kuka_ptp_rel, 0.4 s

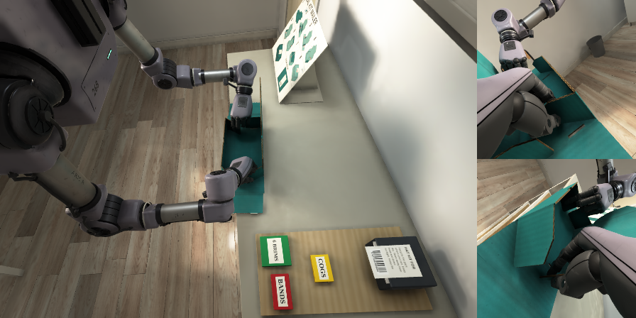R joints -11 4 101 -135 67 76, 394 -90 828, 46 1 -89, 4 100 4, 0, tips 9 42 123, 21 49 125, 5 45 63, -12 43 56, -28 40 51. L joints 7 12 79 -122 102 78, 364 142 829, -10 -17 -98, 23 95 -19, 0, tips 9 -46 122, 21 -53 126, 5 -45 63, -12 -43 56, -28 -40 51. Torso joints 672. Base. Camera 389 -488 1559, -3 55 -83, 100 -6 -8

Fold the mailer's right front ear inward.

R: PTP_REL {A1 0.08, A2 0.07, A3 -0.06, A4 0.04, A5 -0.01, A6 0.01}
R: SET_thumb({thumb_x 1.8, thumb_y -0.2, thumb_z 0.4})
L: PTP_REL {A1 -2.20, A2 2.40, A3 1.21, A4 4.11, A5 -6.10, A6 7.13}
L: GRIP(0.2)
